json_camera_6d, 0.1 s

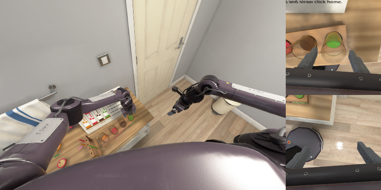R 211 87 649, -20 42 89, 64 -63 44, 110. L -111 165 819, 0 57 82, 88 -39 27, 72. Base. Camera 886, 0 -58 -82
{"right": {"position": [0.211, 0.087, 0.649], "rotation": [-0.743, -0.653, 0.147, 0.640, -0.629, 0.441], "gripper": 0.110}, "left": {"position": [-0.111, 0.165, 0.819], "rotation": [-0.478, -0.720, 0.503, 0.878, -0.394, 0.272], "gripper": 0.072}, "base": [0.000, 0.000, 0.000]}

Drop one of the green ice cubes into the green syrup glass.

{"right": {"position": [0.211, 0.087, 0.649], "rotation": [-0.744, -0.652, 0.147, 0.640, -0.630, 0.440], "gripper": 0.110}, "left": {"position": [-0.122, 0.148, 0.789], "rotation": [-0.486, -0.722, 0.492, 0.874, -0.397, 0.280], "gripper": 0.072}, "base": [0.000, 0.000, 0.000]}
